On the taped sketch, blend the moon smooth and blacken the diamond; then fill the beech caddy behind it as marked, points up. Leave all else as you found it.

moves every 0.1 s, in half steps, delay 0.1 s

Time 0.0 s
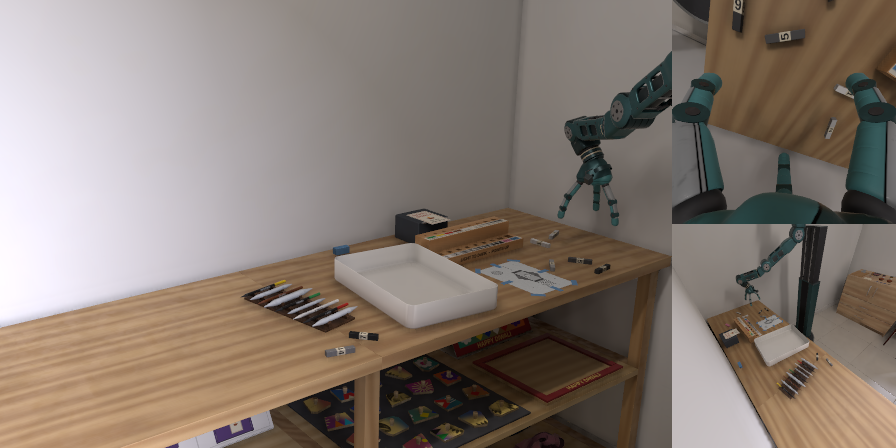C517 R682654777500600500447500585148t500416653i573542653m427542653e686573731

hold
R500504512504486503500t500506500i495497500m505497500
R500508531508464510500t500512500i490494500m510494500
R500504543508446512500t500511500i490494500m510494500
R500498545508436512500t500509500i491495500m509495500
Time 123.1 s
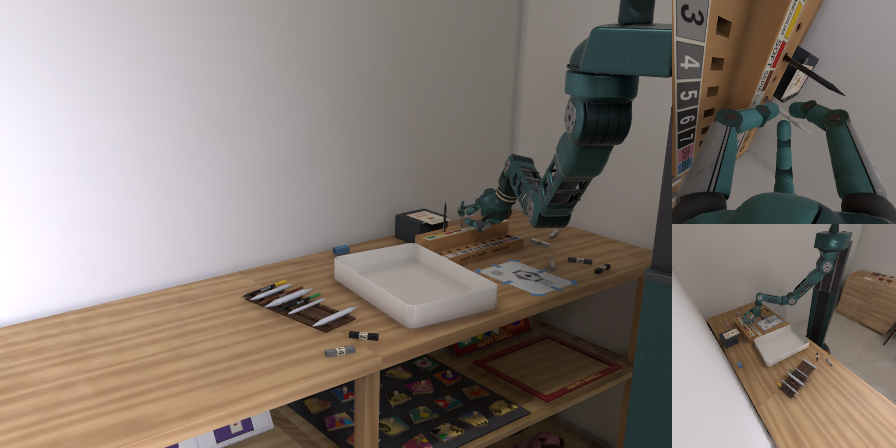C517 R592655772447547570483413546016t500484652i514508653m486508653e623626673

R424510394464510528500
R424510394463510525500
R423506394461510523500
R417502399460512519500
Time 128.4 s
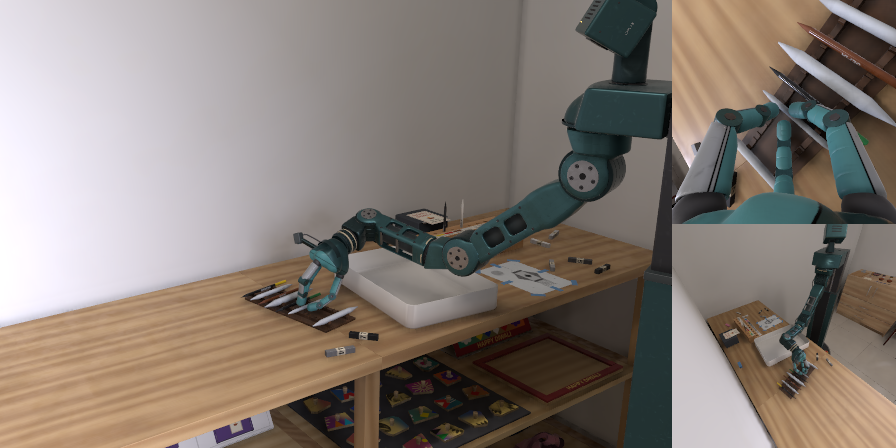C517 R483676669450583474549552570016t500484652i514508653m486508653e574641657

hold
hold
R500502500i492495498m509495498
hold
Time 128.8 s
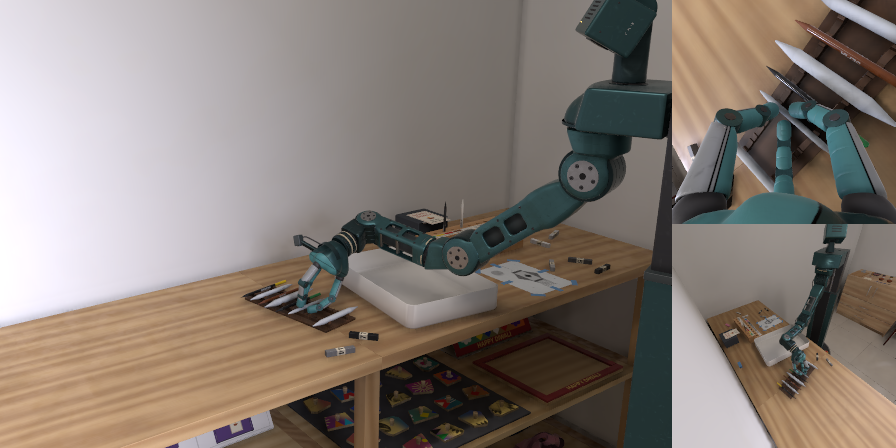C517 R483677669450583474549552570014t500484652i513507652m487507653e574641657

Ri493496499
Ri491495498m508496498
Rm511494496
Ri489494496m512493495
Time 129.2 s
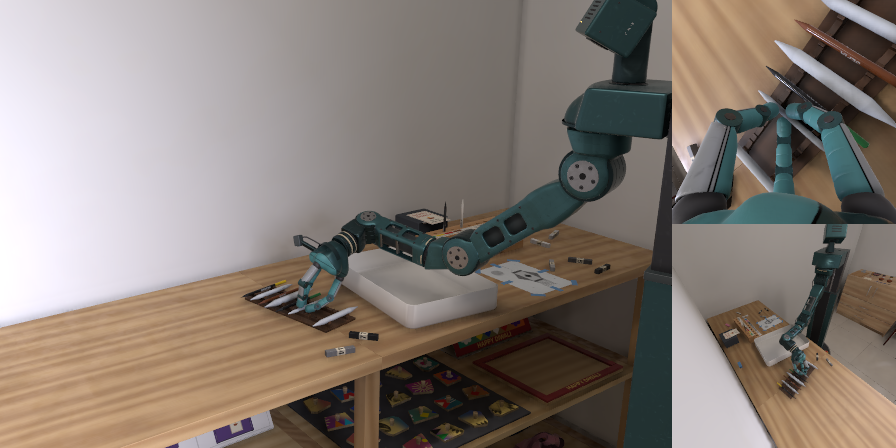C517 R483677669450582474549552570009t500484652i510506654m491505654e574641658

Ri486492492m514492491
Rm514492491
hold
hold
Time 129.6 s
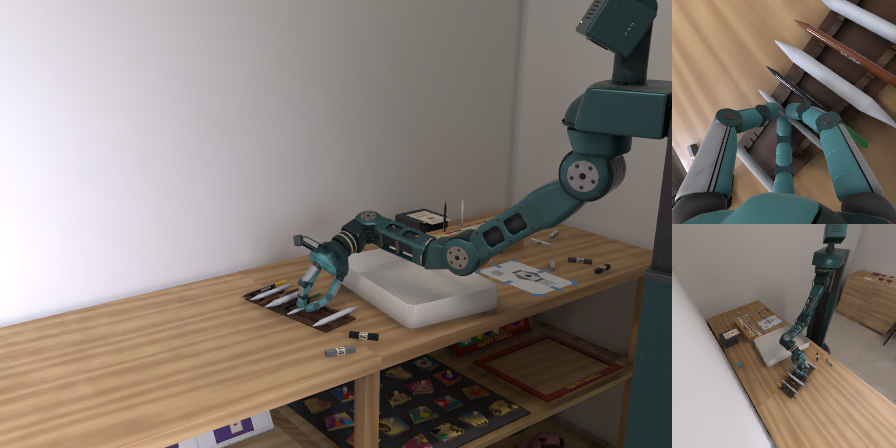C517 R483677669450582474549552570008t500484652i510506654m492505653e574641657

R504472509502500500500
R512444525506500499500
R532438559516502501500
R550450589524504501500
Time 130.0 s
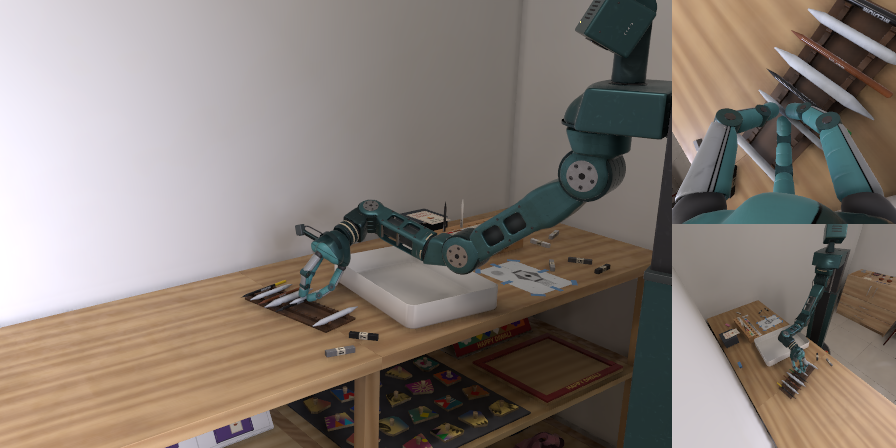C517 R487668675450584479550548573008t500484652i510506654m492505653e576640660

R564460604527506497500
R568464604527506495500
R570468603529506497500
R573470599529506497500
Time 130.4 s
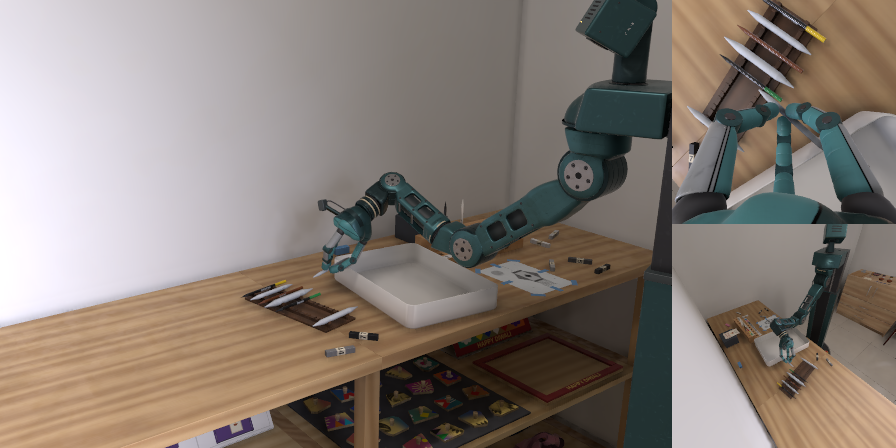C517 R502660699451587500554531578008t500484652i510506654m492505653e582639668

R575470598529506495500
R575468598531504498500
R577468598531502500500
R577468598531500500500
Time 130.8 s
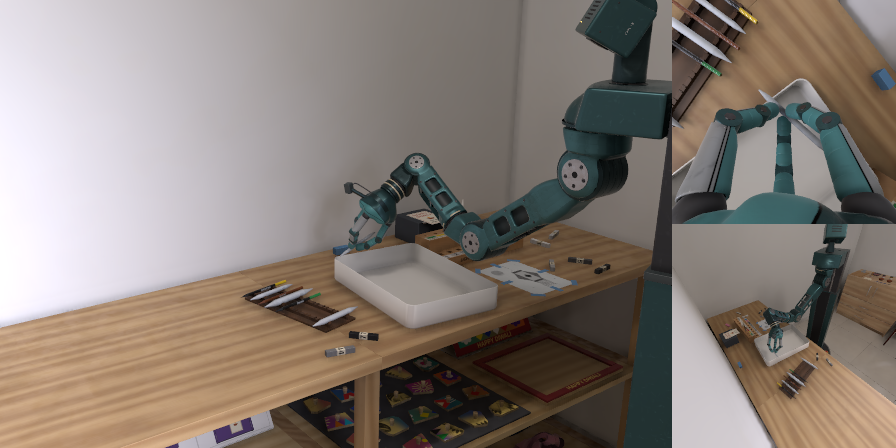C517 R519653721452585521557512582008t500484652i510506654m492505653e589638675

R577468598533498500500
R575466596535496500500
R578464594533496500500
R580464593531498500500
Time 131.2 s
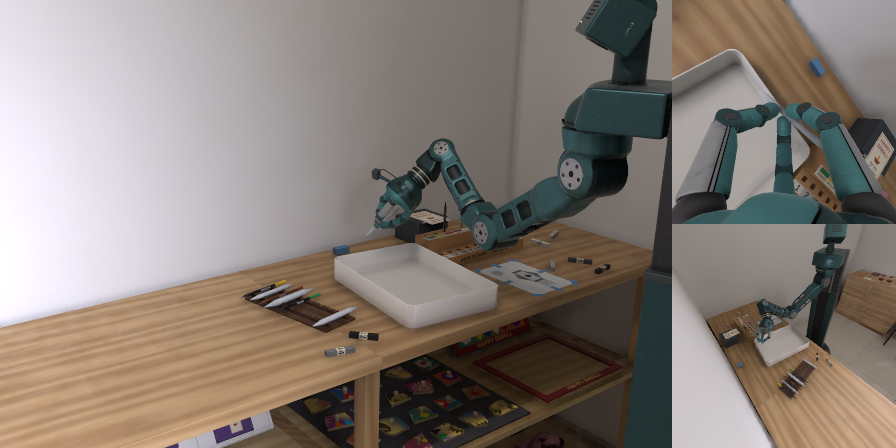C517 R536645742451577540555492583008t500484652i510506654m492505653e597634683

R583464589527502497500
R587462586525506495500
R591462580522510494500
R594464575518514491500
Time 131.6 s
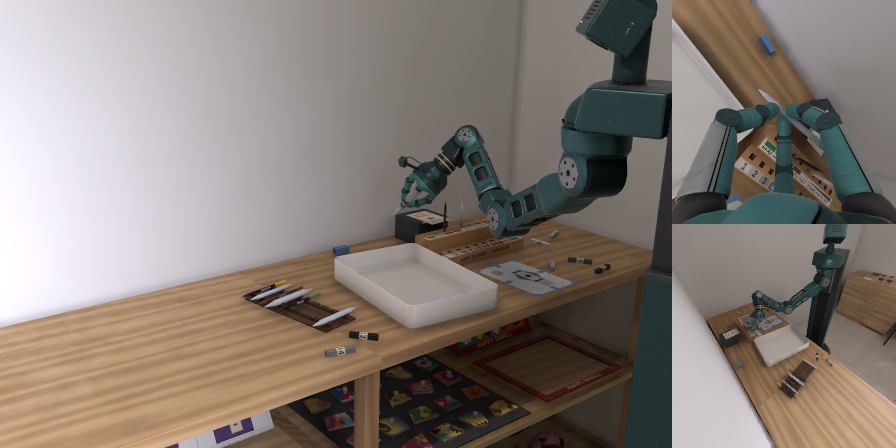C517 R555637762455570555557475578008t500484652i510506654m492505653e606629690

R598464574518518489500
R600466572519518487500
R601468570521514486500
R601470568526508481500
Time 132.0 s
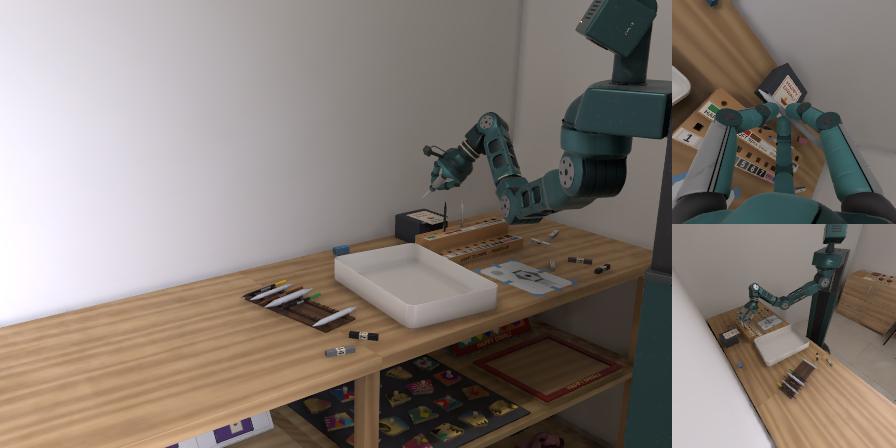C517 R577630778468564570562459567008t500484652i510506654m492505653e615623695

R599480570532496471500
R591490568537482464500
R569504554538464460500
R544520537535452458500
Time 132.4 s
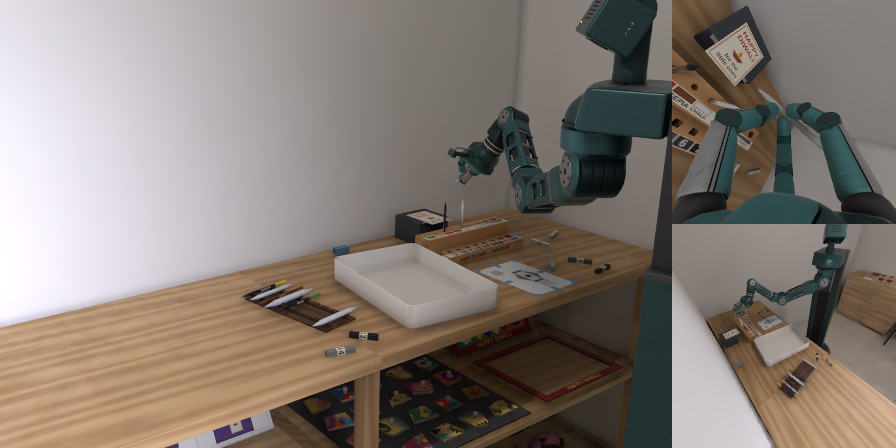C517 R597627792472551581540429559008t500484652i510506654m492505653e623618698

R525532521530446459500
R513542509524442460500
R507554495520438461500
R505560485515438462500
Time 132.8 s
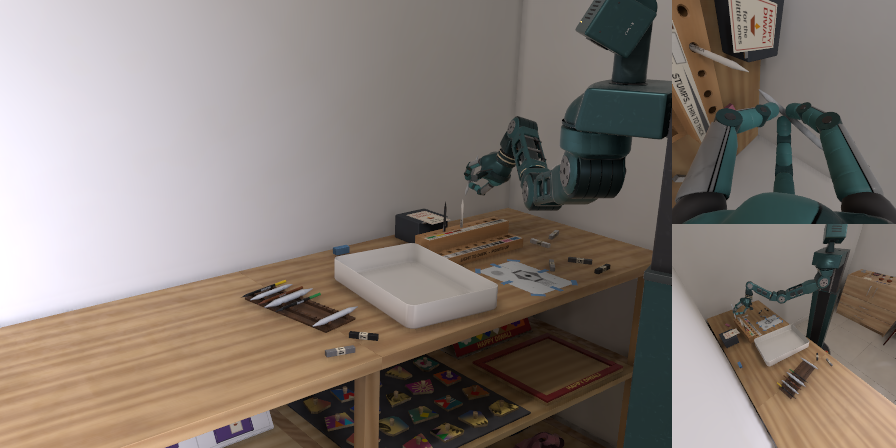C517 R601636794452548574491414550008t500484652i510506654m492505653e627617699

R504566480510448469500
R503564482506462479500
R502552490504480489500
R501536496
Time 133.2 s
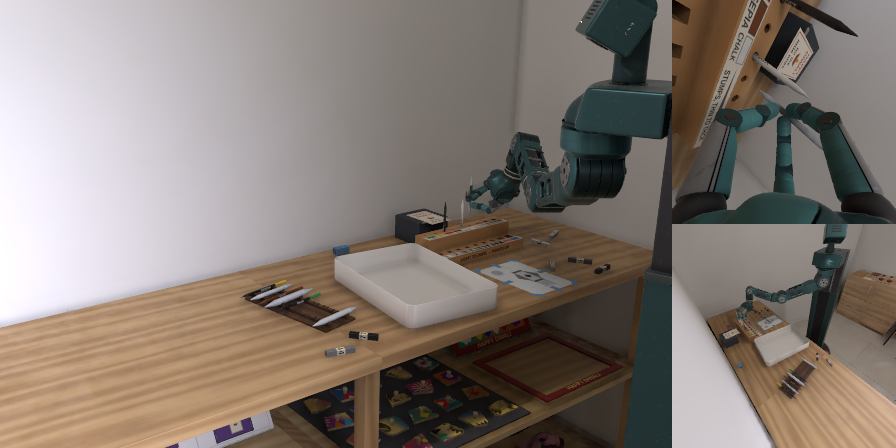C517 R601650791441553561463415538008t500484652i510506654m492505653e628619698

R498520498
hold
R500500500
hold
hold
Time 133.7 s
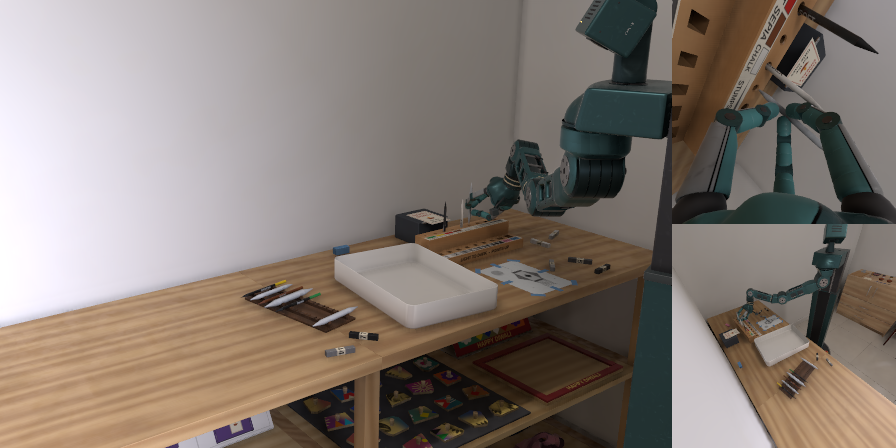C517 R601652791441553561463415538008t500484652i510506654m492505653e628620697

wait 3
R500498498498500498500
R500504498
R500510498
R500514500
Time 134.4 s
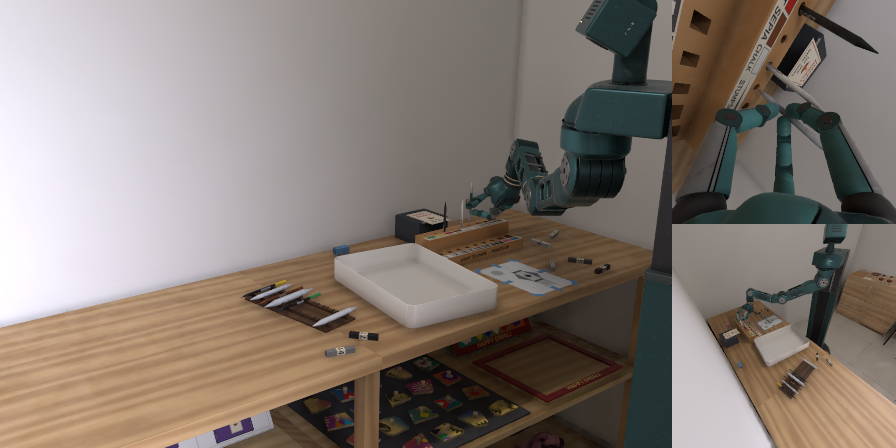C517 R601653790442554560462416539008t500484652i510506654m492505653e628620697

R500514500
R500516500
R500518500
R500516498
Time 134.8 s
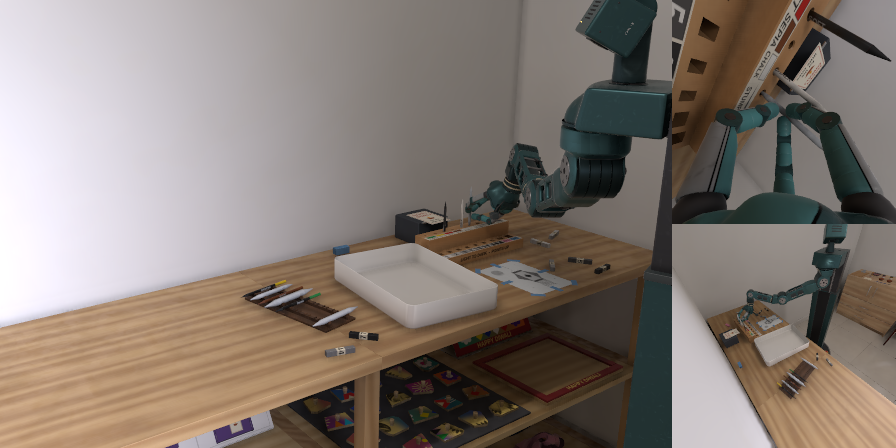C517 R601656790442554561462416539008t500484652i510506654m492505653e628621697

R500514498
R500512500
R500512500
R500508500
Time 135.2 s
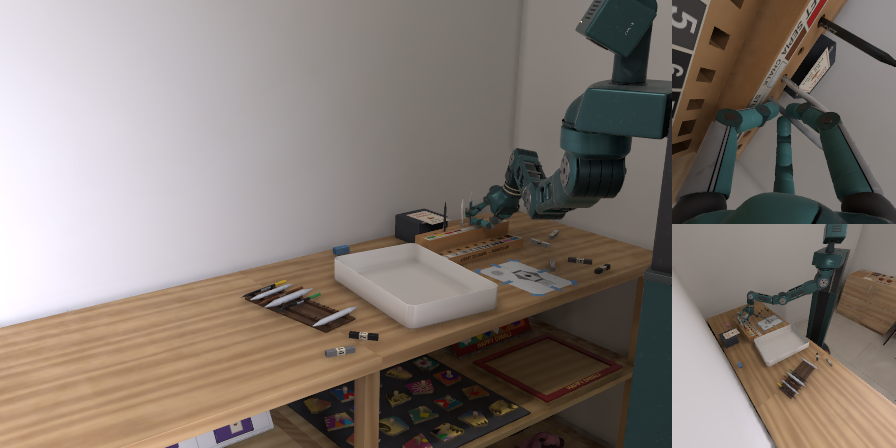C517 R601659790442554561462416539008t500484652i510506654m492505653e628622697

hold
hold
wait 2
Ri503502500m494503500
Ri505503500m493504500
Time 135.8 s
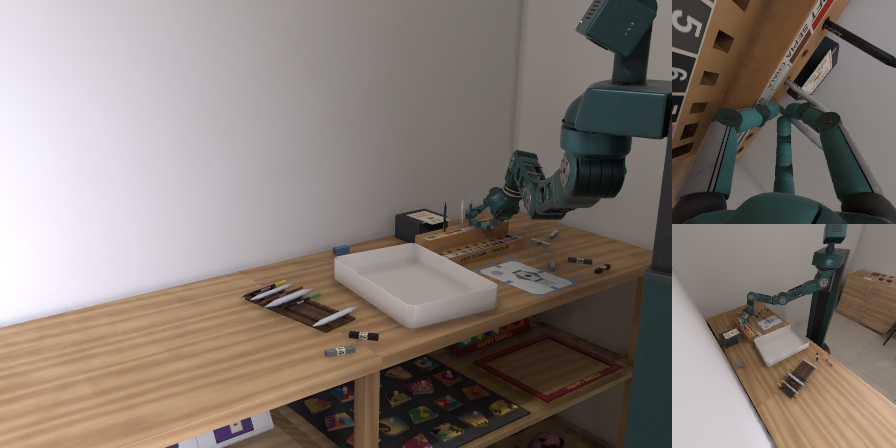C517 R601660790442554560462416539008t500484652i510506654m491505653e628622697

Ri506503500
Ri503502500m495503500
Ri500500499m499500500
Rm501499500
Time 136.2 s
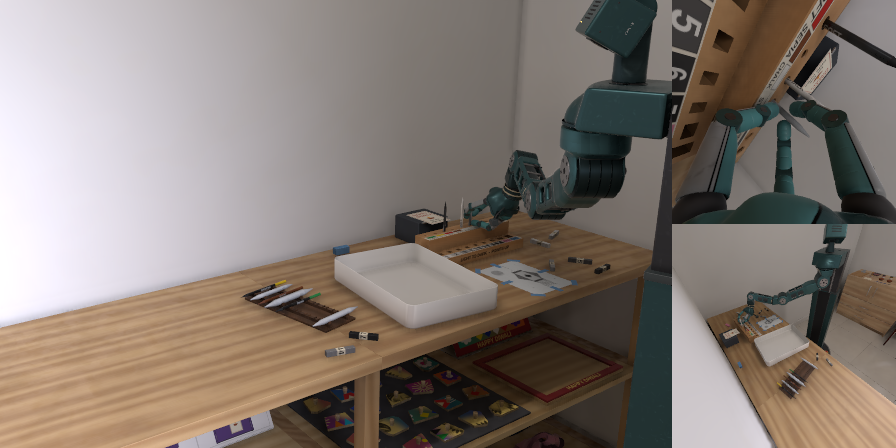C517 R601660790442554560462416539017t500484652i515509654m485509653e628622697

hold
Rm501499499
Ri500500499
hold
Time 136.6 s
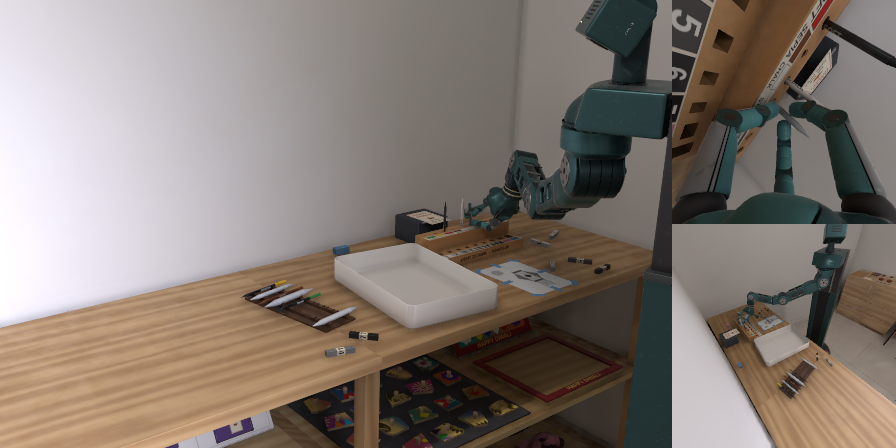C517 R601660790442554560462416539015t500484652i513508652m486508652e628622697

hold
hold
R521480486500500498500
R546462474499500494500
R583472473495500483500
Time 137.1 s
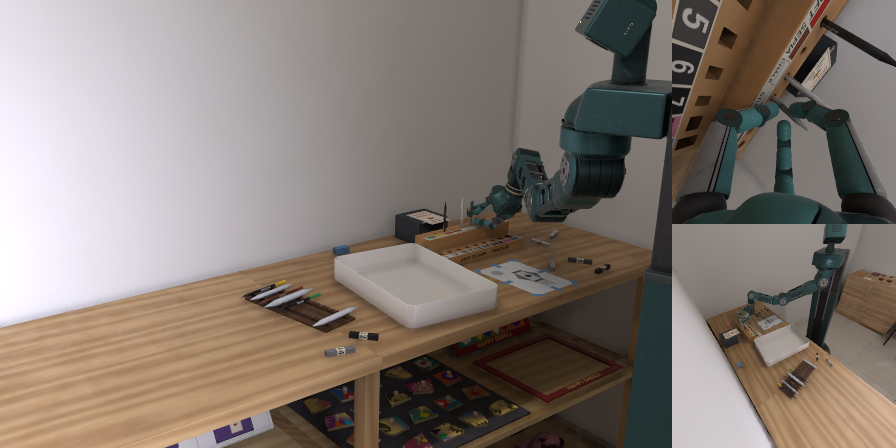C517 R606656788443556561461417539015t500484652i514508652m486508652e630625695

R610492476493500472500
R623504476492502468500
R623508475488504465500
R623506473486504465500
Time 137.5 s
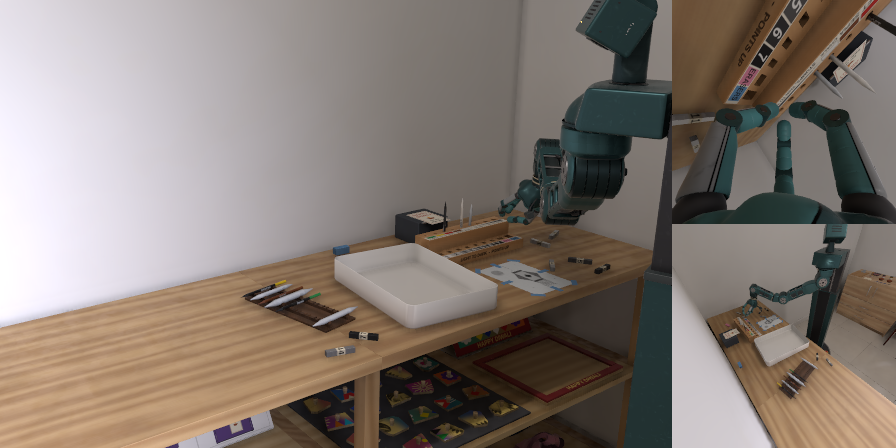C517 R632656782458571557444431545015t500484652i514508652m486508652e637624695

R622502468486504467500
R621502464486504467500
R621498462486504467500
R619496462486504465500
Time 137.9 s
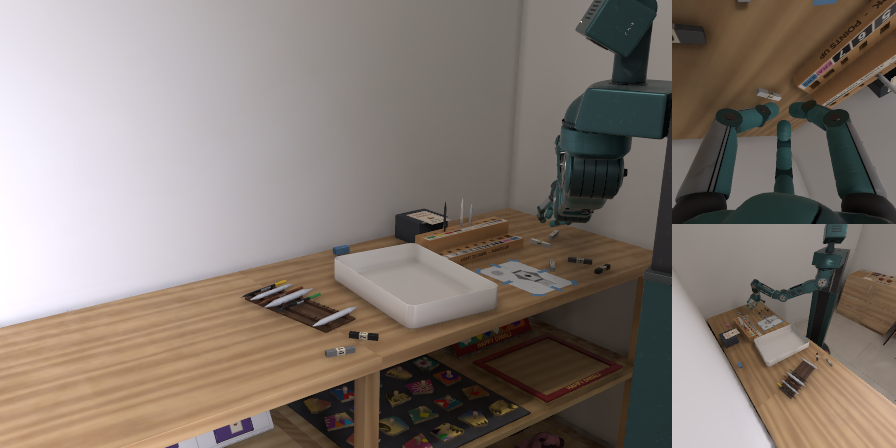C517 R659657774479584549430452553015t500484652i514508652m486508652e645623694

R620494460486502465500
R616490457485500462500
R616488455483500460500
R615488453481500460500
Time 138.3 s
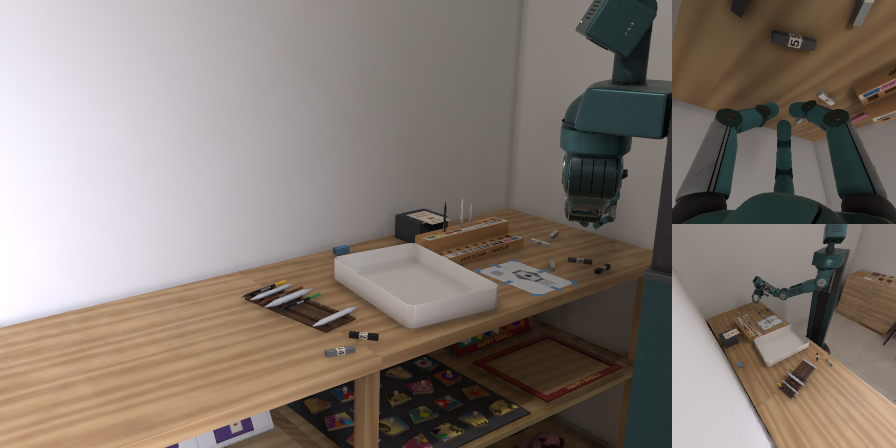C517 R686655764504592539421479557015t500484652i514508652m486508652e651622693

R611486450479500459500
R608482445478500457500
R607480441478500457500
R605480439475500459500
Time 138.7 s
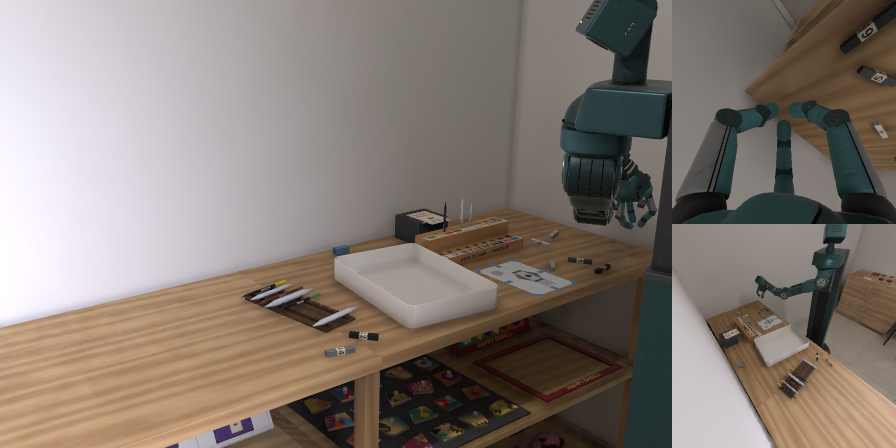C517 R711651751532592524420513558015t500484652i514508652m486508652e655624690

R597482441475498461500
R580484452480498466500
R560488465485498473500
R532492480491498484500
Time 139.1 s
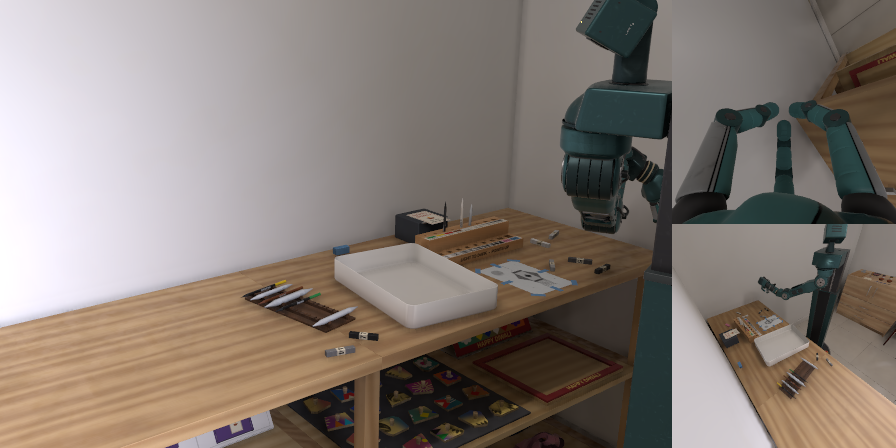C517 R730648740554584510426542552015t500484652i514508652m486508652e659628686

R509496494
hold
hold
B497500503
B489500512
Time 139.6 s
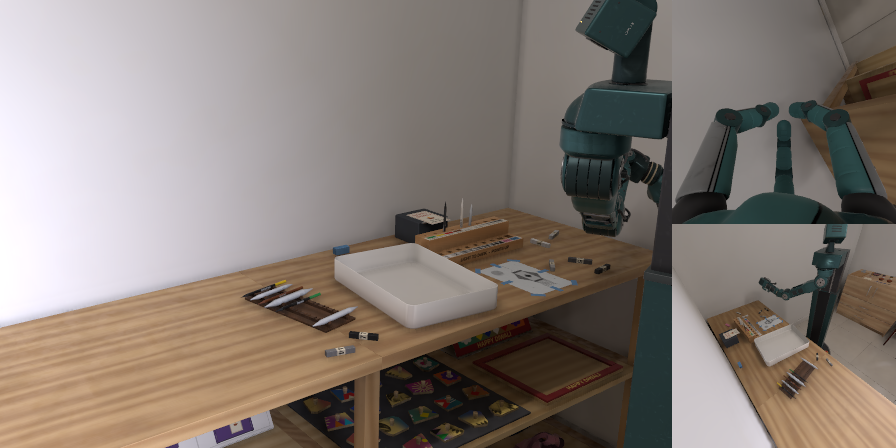C517 R731647739556582509426544551015t500484652i514508652m486508652e659628686

B476499525
R502500498 B464499538
B454498547
B445497555
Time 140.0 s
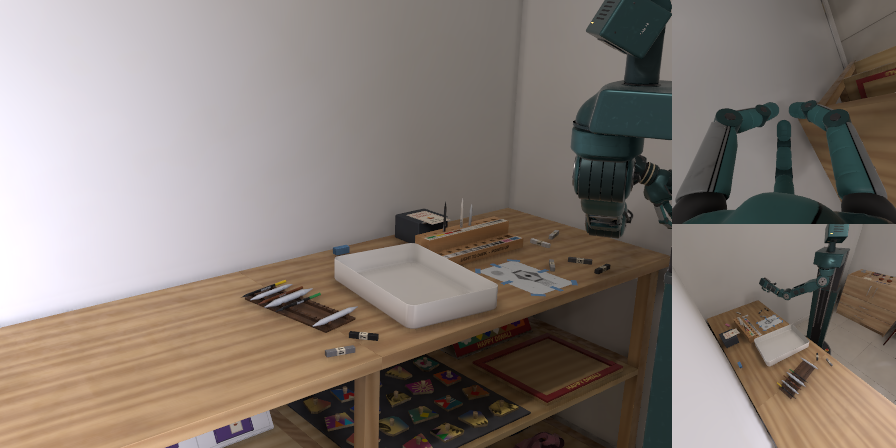C517 R729647740555582514422544545015t500484652i514508652m486508652e663628680

R500500500 B439497561
B437496563
B437496565
B440496561
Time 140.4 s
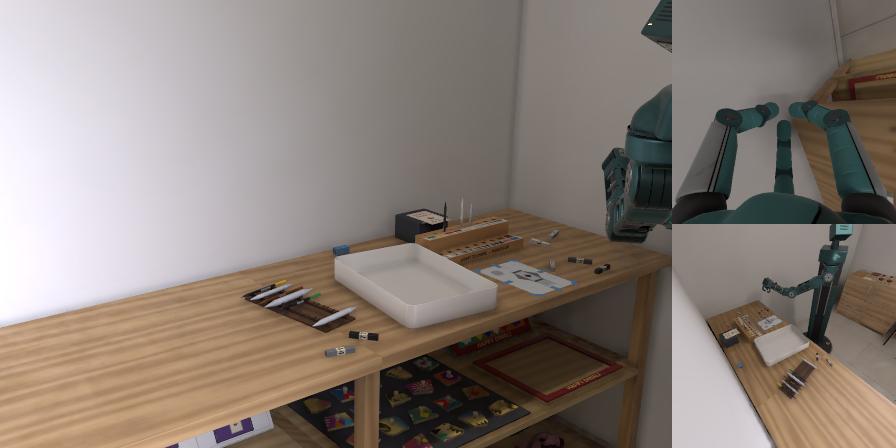C517 R726647740551582524415544529015t500484652i514508652m486508652e672628668

B445497555
B452498548
B461498539
B472499529
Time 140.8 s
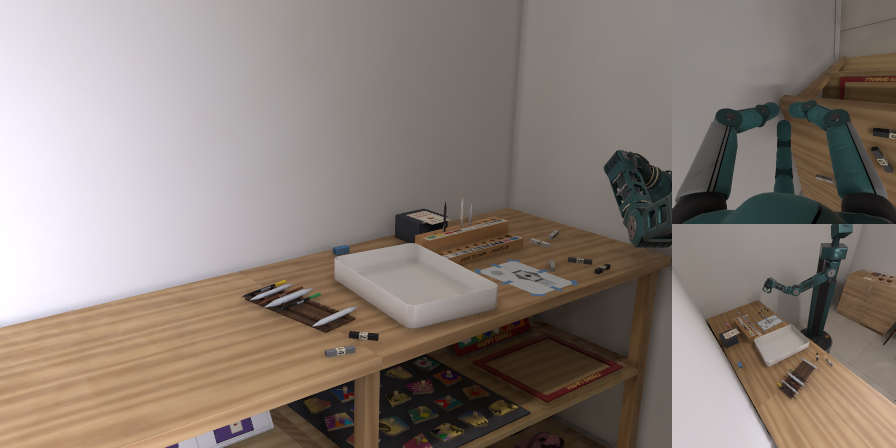C517 R723647740546582532411544515015t500484652i514508652m486508652e681628661

B485499515
R498500500 B497499505
B507499505
B515500512
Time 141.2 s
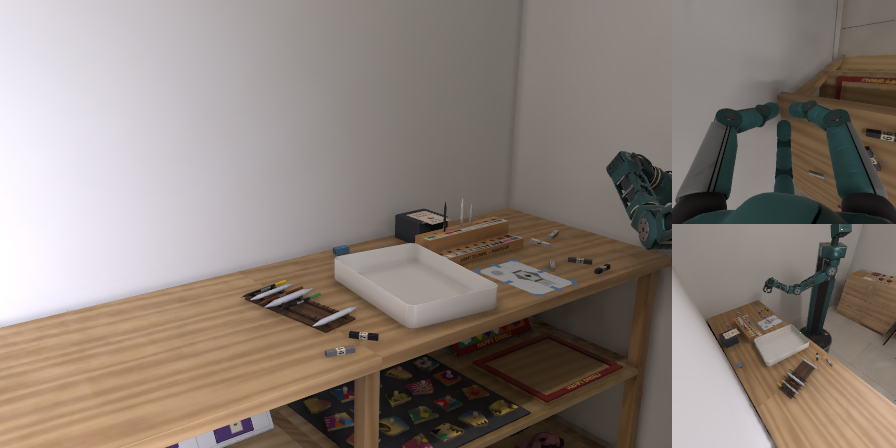C517 R723647740545583534411544512015t500484652i514508652m486508652e682628660

B522500521
B530500527
B537501533
R494500501 B544501539
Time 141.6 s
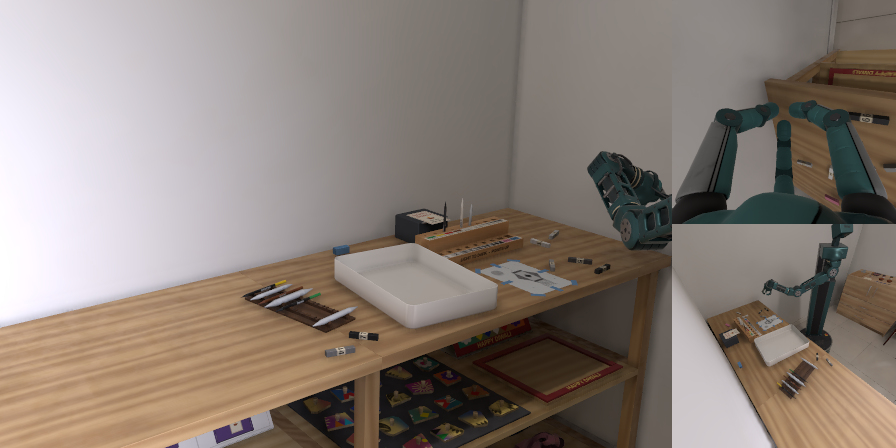C517 R703647742543583537410544506015t500484652i514508652m486508652e664628659

B549502542
B555502546
B560503550
B564503553
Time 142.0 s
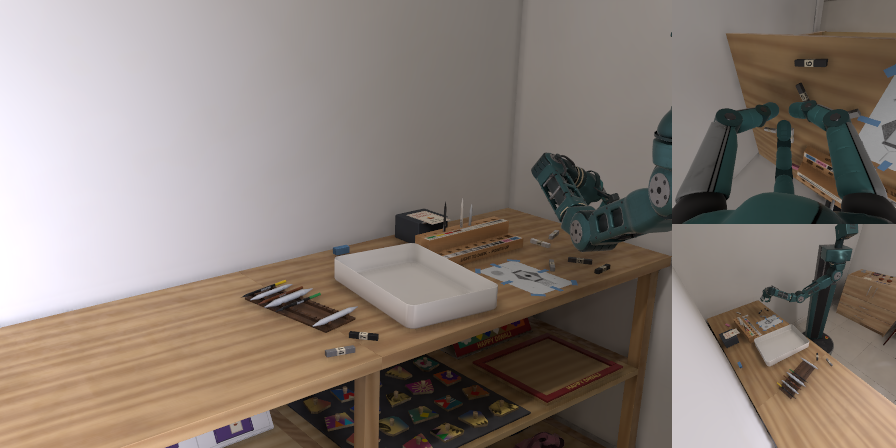C517 R660647743538583542410544495015t500484652i514508652m486508652e631628655

R496498497 B567504556
B569504557
B570504556
B571504556
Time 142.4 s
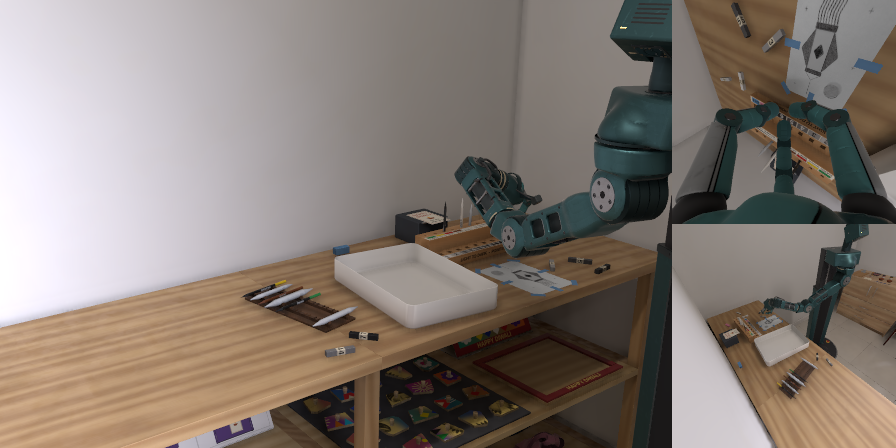C517 R604647734531582548412544480015t500484652i514508652m486508652e590628643

B571504557
B569504555
B567504552
B565504550
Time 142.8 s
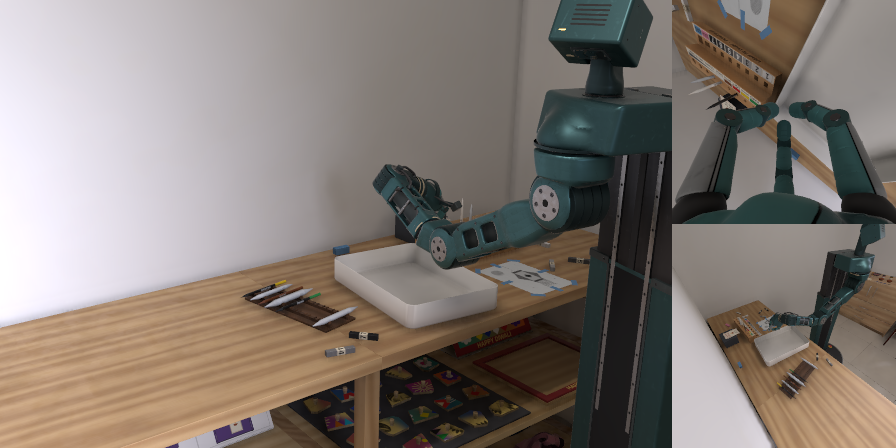C517 R548647716522582552417544465015t500484652i514508652m486508652e550628624

B560503546
B555503542
B550503538
B544502533
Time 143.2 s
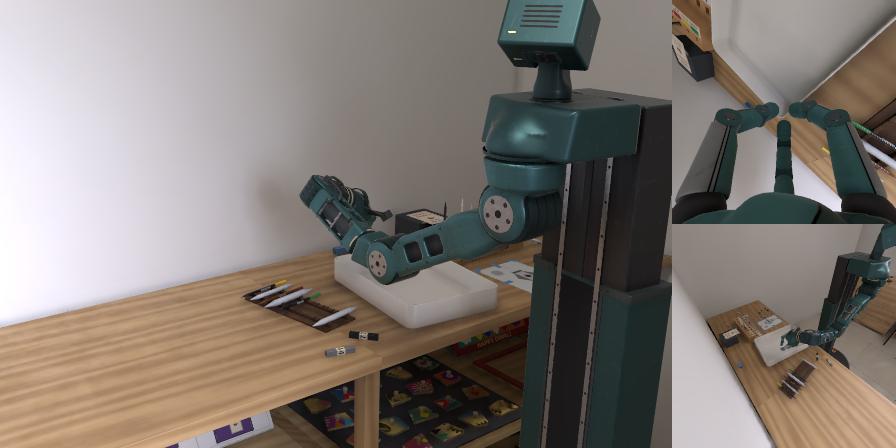C517 R505647694514582555423544454015t500484652i514508652m486508652e522628604

B537502527
R506500503 B530502523
B523501517
B515501509
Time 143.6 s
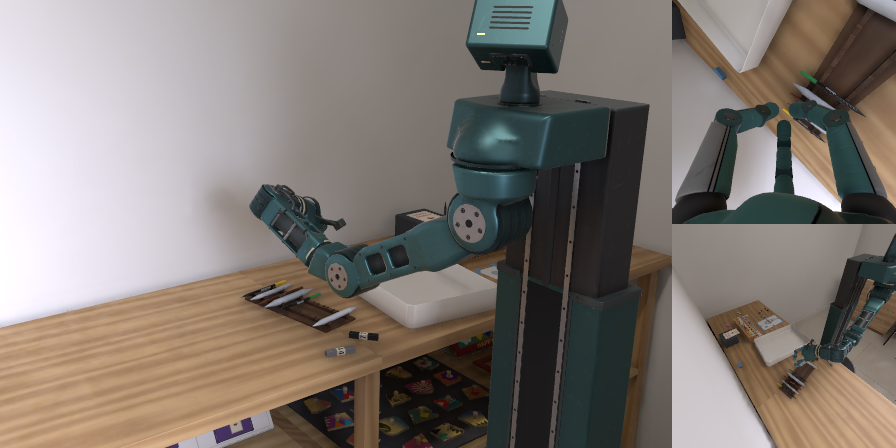C517 R481647678510582556427544447015t500484652i514508652m486508652e507628592

B507501505
hold
hold
hold
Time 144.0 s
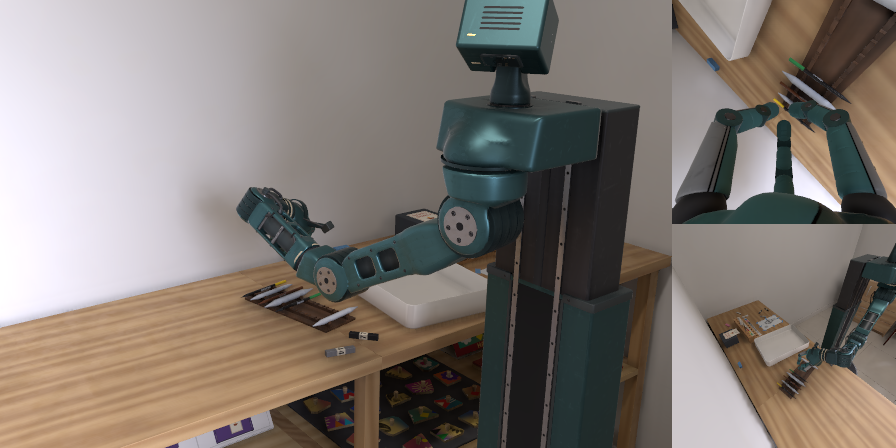C517 R478647676509582556428544447015t500484652i514508652m486508652e505628590

hold
hold
hold
hold
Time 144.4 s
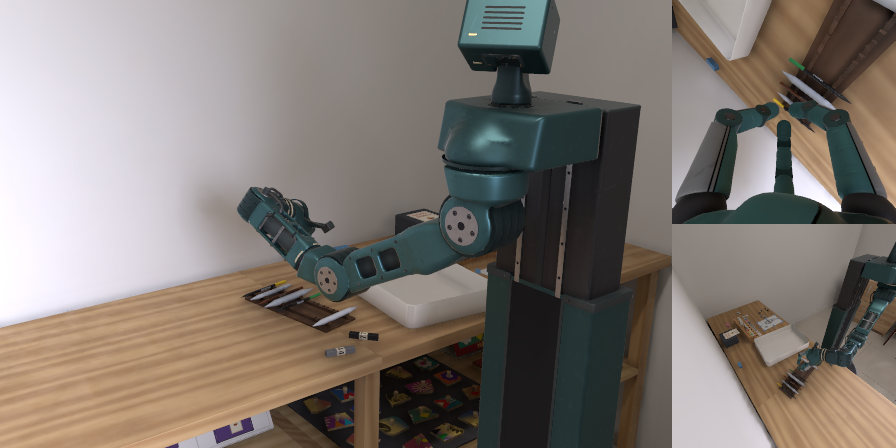C517 R478647675509582556428544446015t500484652i514508652m486508652e505628590

R506526501t500501500 B500500500
R512554502t500503499i497498498m503498498
R517574505t500501500i499500500m501500500
R519578506
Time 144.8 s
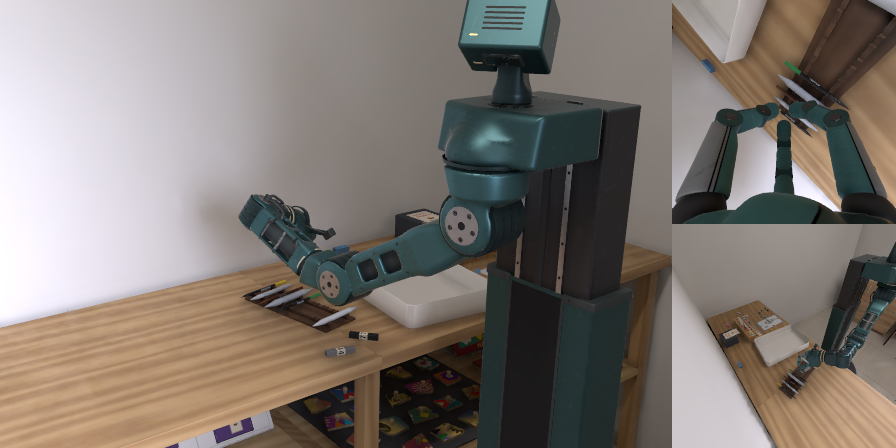C517 R480655676509582556428544446012t500486652i513507651m487507651e508633589

R514570503
R506556501
R500542498
R500528498
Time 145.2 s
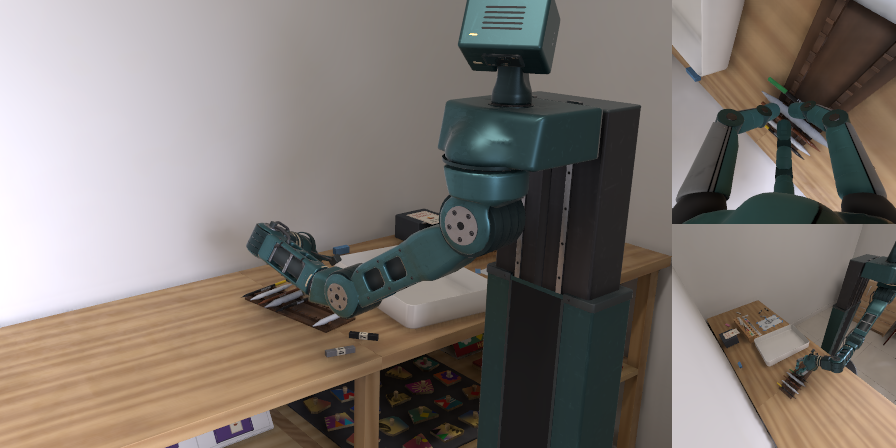C517 R482669676509582556428544446013t500485652i513508652m487508652e510636588

R500514500500500502500
R500506500
hold
hold
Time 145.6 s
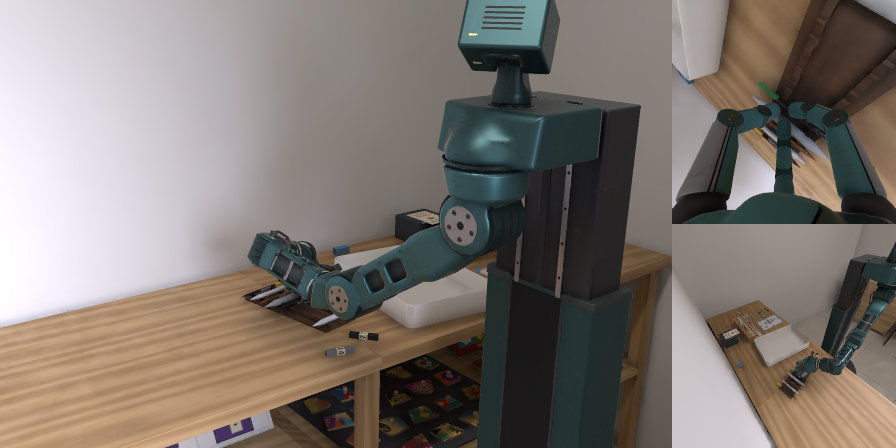C517 R482672676508583556428543446013t500485652i513508652m487508652e511637588

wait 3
R500502502
R499506504
R497512506502502498500
R497516506
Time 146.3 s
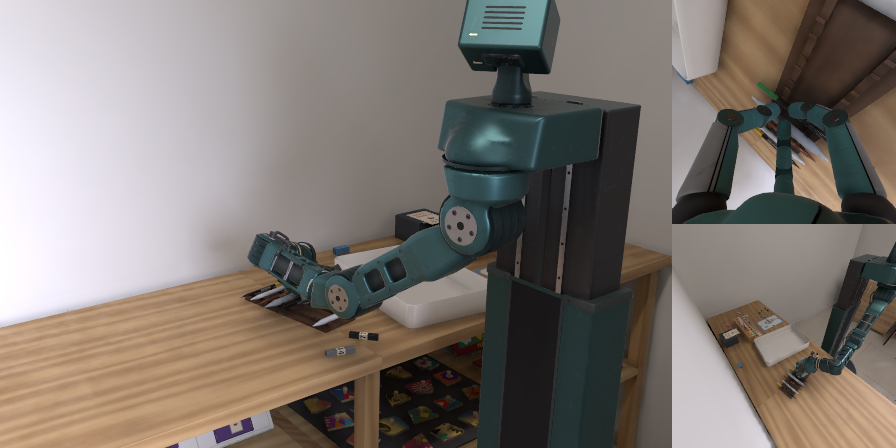C517 R482673677509583556427544447013t500485652i513508652m487508652e510636588

R495516503500500500500
R496514501
R498508502
hold
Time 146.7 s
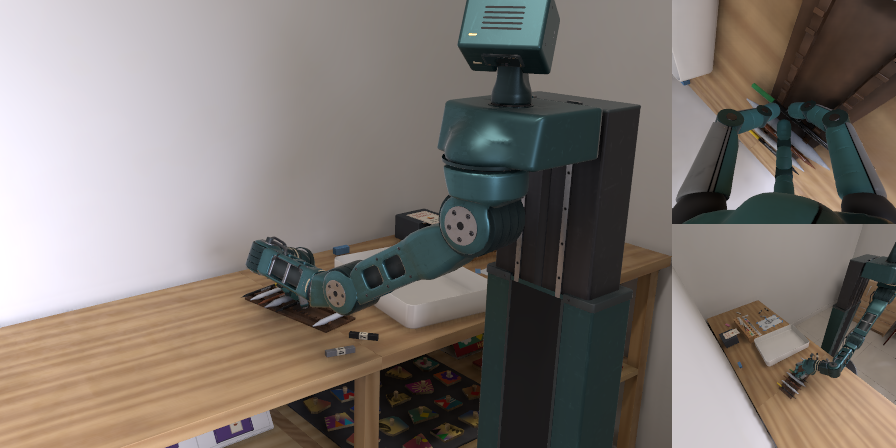C517 R481677678509582556427544447013t500485652i513508652m487508652e509634589

hold
hold
Ri492496499m508496499
hold
hold
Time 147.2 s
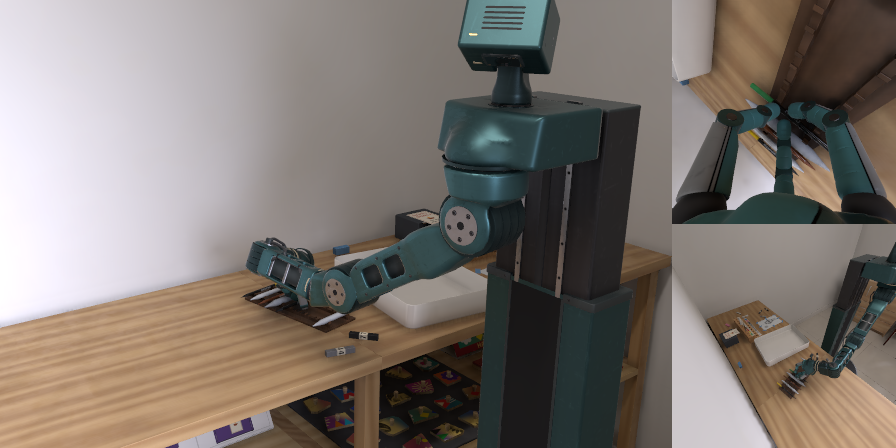C517 R481677678509582556427544447009t500485652i510506652m490506652e509634589

Ri492495497m506496498
Ri489494495m509495496
Ri488493494m512493494
Ri487492492m513493492
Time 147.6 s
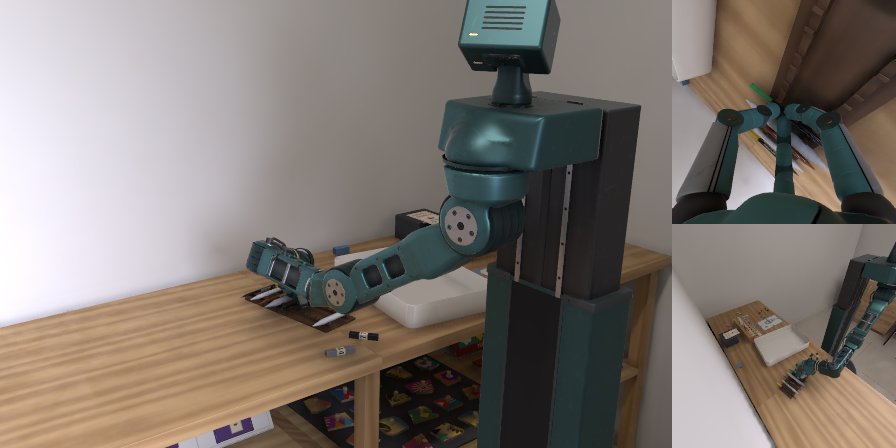C517 R481677678509582556427544447005t500485652i508504653m492505653e509634589

Ri487492491m514492491
hold
hold
R500496500
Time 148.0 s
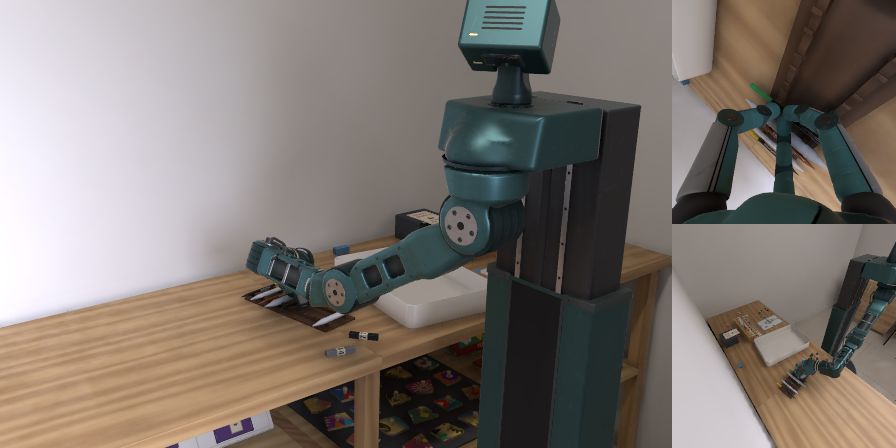C517 R481676678509582556427544447003t500485652i506504652m493504652e509634589

R500484500e500484500
R500466500e500468500
R500452500e500460500
R502452498e502462500
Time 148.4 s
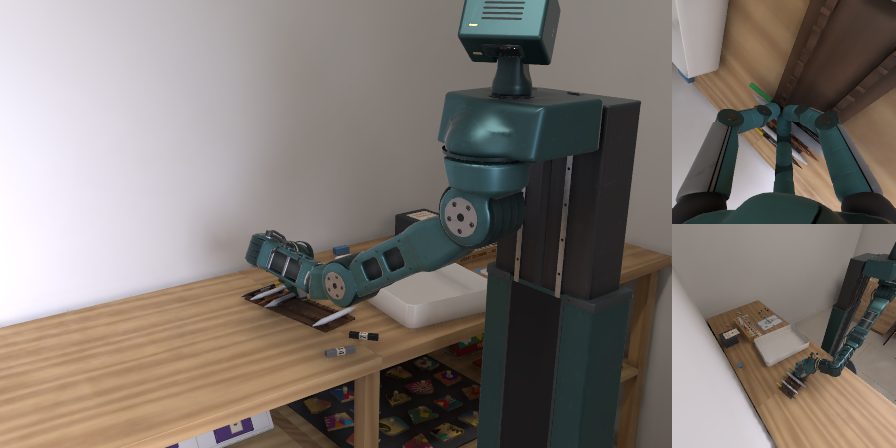C517 R481670678509582556427544447003t500485652i507504652m493504652e509628589

R502454498e502460500
R500458500e500458500
R500464500e500458500
R500474500e500460500
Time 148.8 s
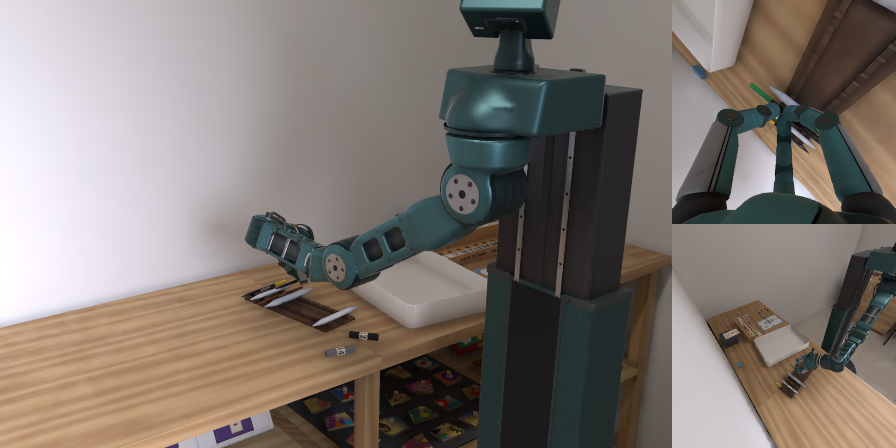C517 R481660678509582556427544447003t500485652i507504652m493504652e509619589

hold
hold
hold
hold
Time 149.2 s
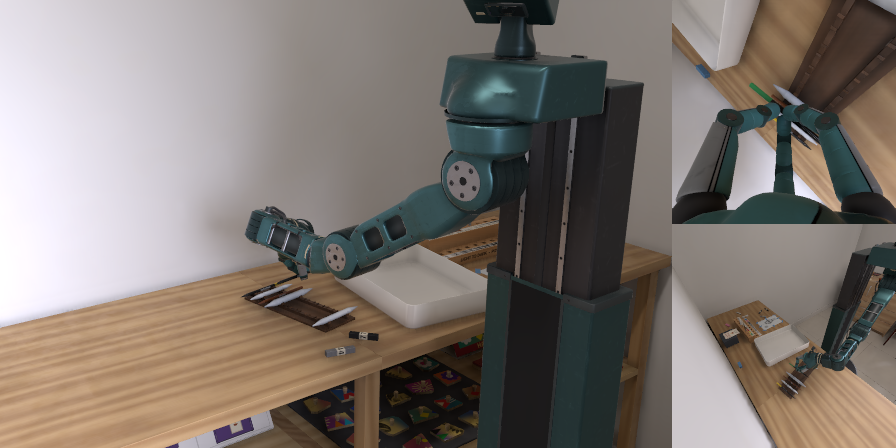C517 R481659678509582556427544447003t500485652i507504652m493504652e509617589

hold
R494472491499500504500
R484450475497498507500
R465462440493496515500
R448484409490494522500
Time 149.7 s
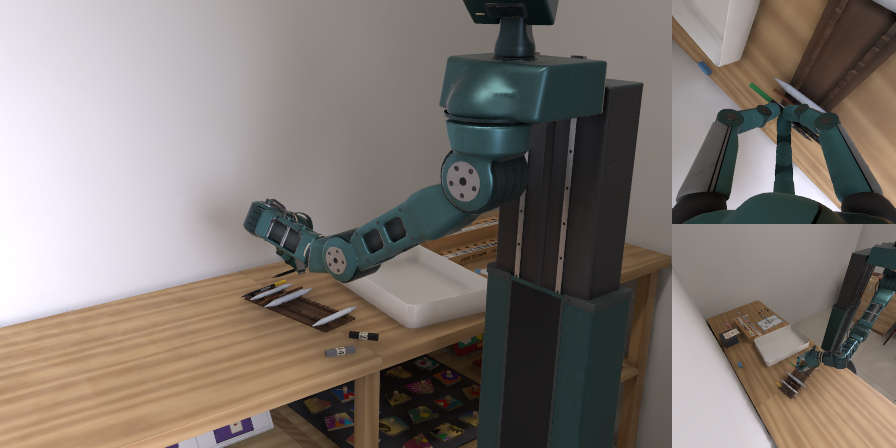C517 R478653674505583555426540446003t500485652i507504652m493504652e509620585

R445496392489490526500
R448500386487488526500
R453502385485486526500
R455500385483484527500
